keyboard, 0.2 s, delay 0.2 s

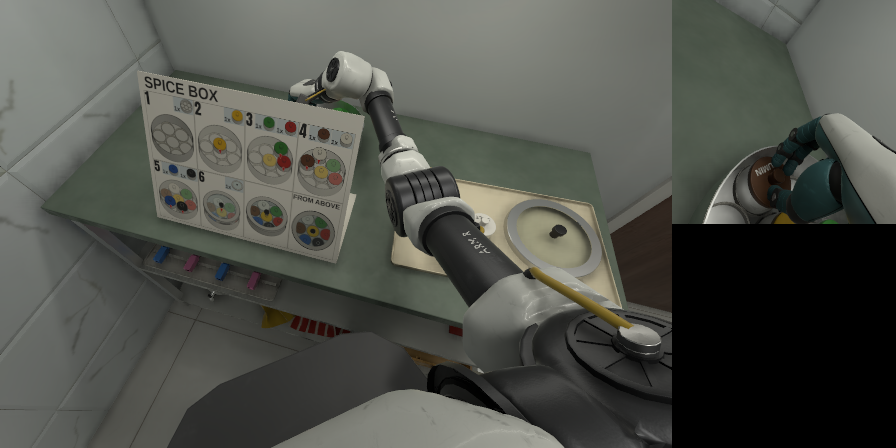R -70 528 645, -10 99 10, -70 -14 70, 18, tips 14 30 124, 24 63 125, 6 62 125, -10 43 55, -22 42 51. Base. Camera 591, 2 85 53, 100 -3 0

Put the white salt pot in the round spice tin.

> d34 r12 s24 q7 z8 ring 0 -1 4 little 1 -1 3
